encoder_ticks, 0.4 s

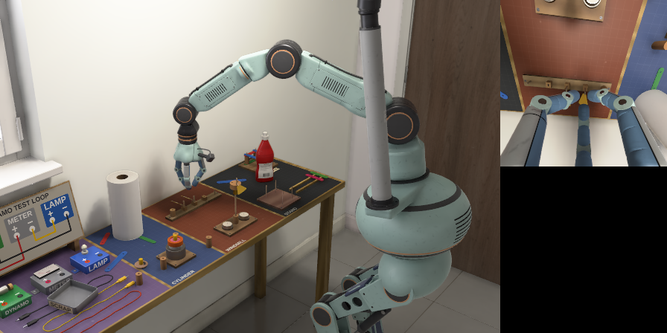R joints -29 50 68 -6 53 -32, 523 309 115, 0 0 -100, 42 91 0, 16, tips 0 -16 146, 14 8 147, -14 8 146. Torso joints 219. Camera -777 1593 1021, 57 -70 -42, -77 -63 0
1714,2613,2825,1976,2656,1682,16,0,-16,146,14,8,147,-14,8,146,219

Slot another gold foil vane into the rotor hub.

1728,2718,2699,1983,2678,1727,16,0,-16,146,14,8,147,-14,9,147,219
